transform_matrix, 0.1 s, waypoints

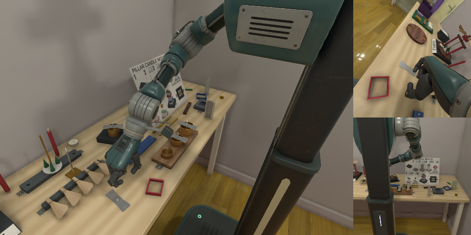R 296 192 44, -1 -3 -100, 14 99 -3, 20, tips 16 23 107, 17 71 108, 6 43 74, -10 40 66, -22 39 59. Base. Camera 0 478 530, 38 -75 -55, -87 -48 5
matrix: -0.990 0.138 -0.015 0.296 0.138 0.990 -0.028 0.192 0.011 -0.030 -0.999 0.044; gripper: 0.020; thumb: 0.016 0.023 0.107; index: 0.017 0.071 0.108; middle: 0.006 0.043 0.074; ring: -0.010 0.040 0.066; little: -0.022 0.039 0.059
base: 0.000 0.000 0.000

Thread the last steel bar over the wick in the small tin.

matrix: -0.990 0.142 -0.009 0.299 0.142 0.990 -0.022 0.231 0.006 -0.023 -1.000 0.035; index: 0.017 0.070 0.108; little: -0.021 0.038 0.058
